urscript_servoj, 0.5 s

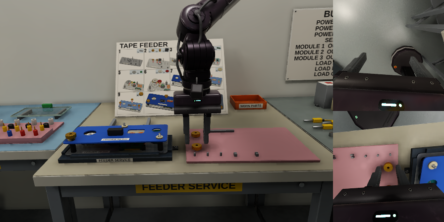R joints 59 51 -108 107 -52 -30 9, 315 -205 41, 0 0 -100, 77 64 0, 36. L joints 73 58 -94 84 -71 -7 115, 486 355 158, 0 0 -100, 0 -100 0, 110. Torso joints 946. Base. Camera -14 278 307, 63 -71 -31, -76 -65 -4
servoj([1.0249, 0.8905, -1.8837, 1.8611, -0.9128, -0.5235, 0.1540]) # right
rq_move(170) # right
servoj([1.2818, 1.0171, -1.6337, 1.4710, -1.2455, -0.1188, 2.0098]) # left
rq_move(0) # left
set_torso([0.946])
set_base([0.000, 0.000, 0.0000])

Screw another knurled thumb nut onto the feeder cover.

servoj([0.9906, 0.8642, -1.8955, 1.8012, -0.8581, -0.5227, 0.1129]) # right
set_base([0.000, 0.000, -0.0001])
